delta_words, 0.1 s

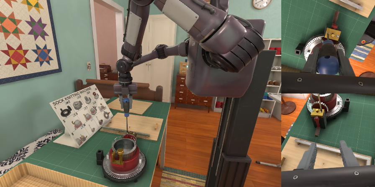R -108 337 892, 4 64 -76, -100 0 -6, 44. L -72 295 679, 1 100 0, 100 -1 1, 33. Base. Camera 560, 0 32 95, 100 0 0

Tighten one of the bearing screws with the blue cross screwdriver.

R right 0 L down 3 near 1 cw 30 tipleft 1 close 33 B500500500
